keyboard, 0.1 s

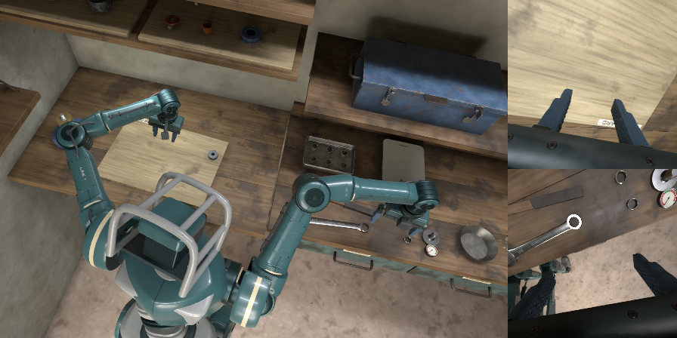R 510 1023 428, 0 100 0, 94 0 -34, 110. L -238 1115 792, -19 98 5, -96 -20 18, 56. Base. Camera 2096, 7 86 51, 100 -8 0

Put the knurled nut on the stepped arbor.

L> d24 f5 s3 q7 l1
